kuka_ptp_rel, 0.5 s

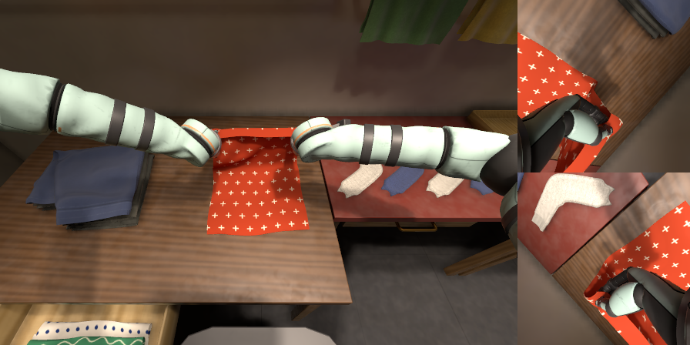R joints 83 47 -80 101 56 -77 -76, 637 -107 932, 99 8 -10, -10 -1 -99, 0, tips 13 42 102, 18 46 105, 5 42 104. L joints 108 48 -113 104 54 -59 -59, 629 120 932, 99 -9 -10, 10 -1 99, 0, tips 14 -40 102, 17 -46 104, 5 -43 103. Torso joints 214. Base. Head 0 41. Camera 161 0 1331, 63 0 -77, 0 -100 0

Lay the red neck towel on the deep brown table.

R: PTP_REL {A1 -0.22, A2 -5.72, A3 -1.01, A4 -14.98, A5 3.55, A6 8.65, A7 -11.09}
L: PTP_REL {A1 -3.02, A2 -5.61, A3 -1.34, A4 -13.92, A5 5.22, A6 9.83, A7 -11.40}
